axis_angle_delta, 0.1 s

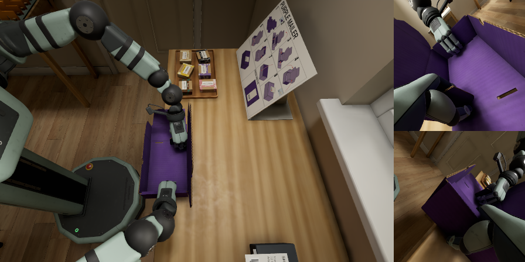R 507 -135 793, 1 2 -100, 6 100 2, 7, tips 13 27 104, 18 45 103, 4 49 103, -10 52 102. L 543 53 793, -9 -2 -100, -26 97 1, 2, tips 13 -26 103, 17 -41 104, 4 -41 103, -10 -40 101. Base. Camera 599 -265 1476, 3 48 -88, 100 -7 0

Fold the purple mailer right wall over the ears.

right position: 0.0 -0.3 -1.8; rotation: -0.94 0.28 -0.19 1.0; gripper: 0.1; thumb: 0.1 0.8 -0.2; index: 0.0 0.1 0.0; middle: 0.0 0.2 0.1; ring: 0.0 0.1 0.0
left position: 0.0 0.1 -0.4; rotation: 0.52 0.33 0.79 0.4; gripper: 1.2; thumb: 0.0 0.4 0.1; index: 0.0 -0.7 0.1; middle: 0.0 -0.7 0.1; ring: 0.0 -0.6 0.0
base: 0.0 0.0 0.0
